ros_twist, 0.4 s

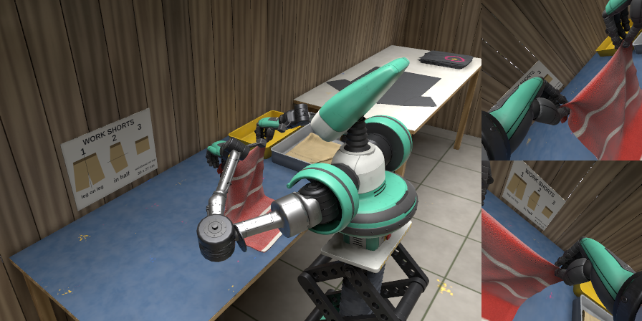R 491 -111 263, 34 4 -94, 93 10 34, 1, tips 14 36 125, 22 51 126, 2 52 127, -13 47 122, -28 49 110. L 497 110 267, 32 -15 -94, -84 40 -35, 0, tips 17 -37 124, 22 -52 126, 2 -50 126, -12 -47 122, -28 -49 109. Base. Camera -397 1086 1035, 55 -67 -50, -78 -63 -3

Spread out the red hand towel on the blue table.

right_twist: {linear: {x: -0.022, y: 0.000, z: -0.001}, angular: {x: 0.00, y: 0.00, z: 0.00}}
right_gripper: {position: 0.000}
right_thumb: {thumb_x: 0.000, thumb_y: 0.000, thumb_z: 0.000}
right_index: {index_x: 0.000, index_y: 0.000, index_z: 0.000}
right_middle: {middle_x: 0.000, middle_y: 0.000, middle_z: 0.000}
right_ring: {ring_x: 0.000, ring_y: 0.000, ring_z: 0.000}
right_little: {little_x: 0.000, little_y: 0.000, little_z: 0.000}
left_twist: {linear: {x: -0.022, y: 0.002, z: 0.000}, angular: {x: 0.01, y: 0.01, z: 0.00}}
left_gripper: {position: 0.000}
left_thumb: {thumb_x: 0.000, thumb_y: 0.000, thumb_z: 0.000}
left_index: {index_x: 0.000, index_y: 0.000, index_z: 0.000}
left_middle: {middle_x: 0.000, middle_y: 0.000, middle_z: 0.000}
left_ring: {ring_x: 0.000, ring_y: 0.000, ring_z: 0.000}
left_little: {little_x: 0.000, little_y: 0.000, little_z: 0.000}
cmd_vel: {linear: {x: 0.026, y: -0.002}, angular: {z: -0.001}}
